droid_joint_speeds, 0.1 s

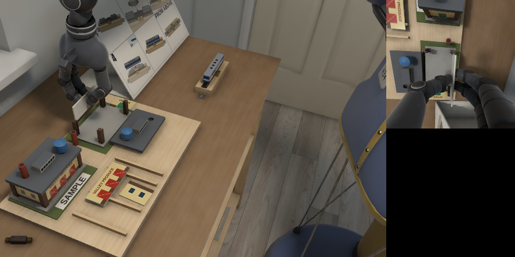R joints 134 7 -144 97 -40 35 -167, 819 -49 91, 5 -3 -100, 95 -30 6, 0, tips 0 -6 176, 15 14 178, -15 14 177. Torso joints 499. Camera 562 670 667, 0 -74 -67, -100 -6 6

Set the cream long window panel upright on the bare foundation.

[-0.01, 0.05, 0.02, 0.05, 0.02, -0.07, 0.06, 1.00, 0.000, 0.000, 0.000, 0.000, 0.000, 0.000, 0.000, 0.000, 0.000, 0.000]
